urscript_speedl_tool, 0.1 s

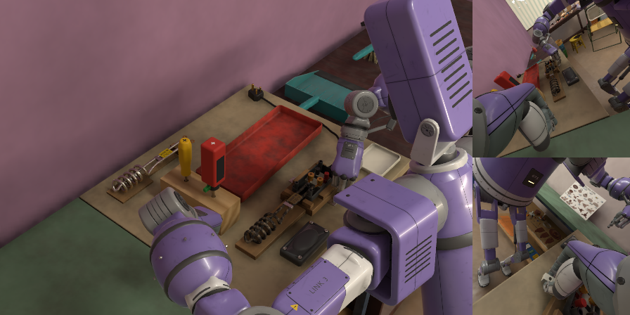R 297 1057 1134, 0 100 -1, -34 -1 -94, 2, tips 15 33 124, 16 56 126, 7 45 63, -10 43 56. L -38 945 829, 0 100 0, -49 0 -87, 0, tips 21 -44 80, 17 -46 124, 6 -44 75, -10 -40 66. Base. Camera 1926, 1 64 77, 100 -2 0

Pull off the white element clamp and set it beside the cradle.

speedl(in_tool([0.001, 0.000, 0.020, -0.01, 0.00, -0.18]), a=5) # right
rq_move(255) # right
set_thumb([0.000, 0.000, 0.000]) # right
set_index([-0.004, 0.011, 0.004]) # right
set_middle([0.000, 0.000, 0.000]) # right
set_ring([0.000, 0.000, 0.000]) # right
speedl(in_tool([0.000, 0.000, 0.000, 0.00, 0.00, 0.00]), a=5) # left
rq_move(255) # left
set_thumb([0.000, 0.000, 0.000]) # left
set_index([0.000, 0.000, 0.000]) # left
set_middle([0.000, 0.000, 0.000]) # left
set_ring([0.000, 0.000, 0.000]) # left
set_base([0.000, 0.000, 0.00])
